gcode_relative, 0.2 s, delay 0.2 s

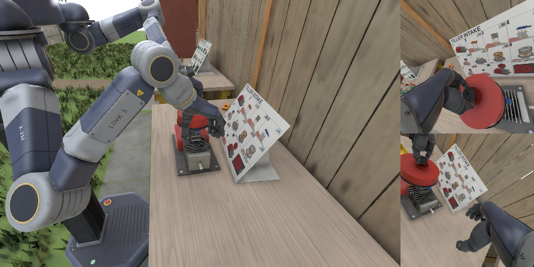R 466 -290 324, 0 0 -100, 91 42 0, 68, tips 15 5 124, 21 88 125, 4 88 125, -13 89 121, -28 91 109. L 505 10 280, 1 0 -100, -86 -50 0, 16, tips 14 -25 124, 16 -68 125, 6 -43 66, -9 -41 58, -21 -40 53. Base. Camera 380 -688 606, 18 81 -56, 98 -21 1

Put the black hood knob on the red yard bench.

T1 G91 G1 X0.3 Y-0.1 Z-0.2
T2 G91 G1 X-0.5 Y0.1 Z-0.6 A0.2 B0.2 C15.6 S13.9
T2 M100 (thumb) -1.4 11.0 2.0
T2 M100 (index) 0.1 -10.4 2.2
T2 M100 (middle) 0.0 0.7 2.3
T2 M100 (ring) 0.1 1.2 1.2
